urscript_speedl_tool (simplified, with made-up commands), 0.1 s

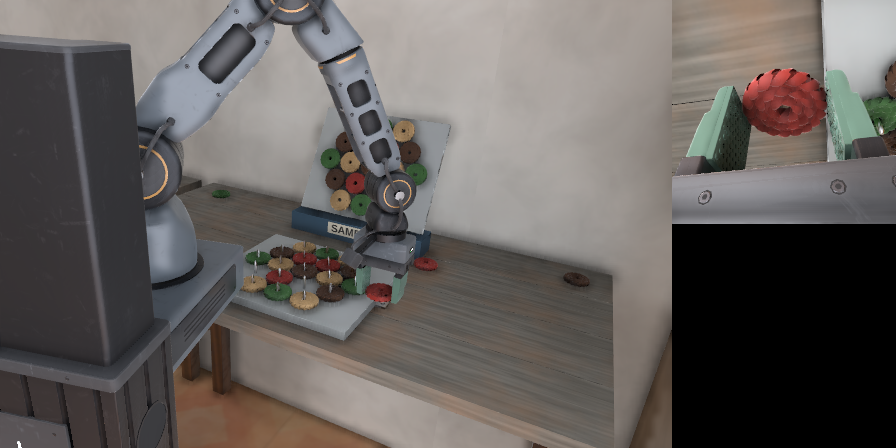R 105 437 794, 1 100 -1, -90 1 44, 54. Base. Camera 524, 2 37 93, 100 -6 0

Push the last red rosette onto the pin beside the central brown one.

speedl(in_tool([-0.044, 0.237, -0.002, -0.02, -0.03, 0.00]), a=5)
rq_move(134)
set_base([0.000, 0.000, 0.00])
